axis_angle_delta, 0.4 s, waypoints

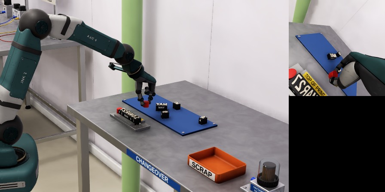R 575 232 80, 2 -5 -100, 89 45 -1, 9, tips 15 30 124, 16 63 126, 6 45 63. Camera 161 -1451 736, 22 91 -34, 97 -23 2

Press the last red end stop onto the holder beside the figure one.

position: -3.4 -7.4 -1.5; rotation: -0.06 0.07 -1.00 6.4; gripper: 0.0; thumb: 0.2 1.5 -0.4; index: 0.2 -1.6 -0.5; middle: 0.0 0.0 0.0
